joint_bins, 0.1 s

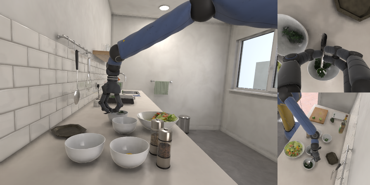R joints -57 136 1 58 -36 50 144, 817 -867 85, 3 0 -100, 85 -53 2, 1, tips 0 -15 159, 15 10 160, -15 8 160. Torso joints 703. Camera 729 -27 291, -8 -99 -10, -100 8 5

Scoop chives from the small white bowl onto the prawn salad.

128 134 123 130 127 128 122 0 128 128 128 128 128 128 128 128 128 128
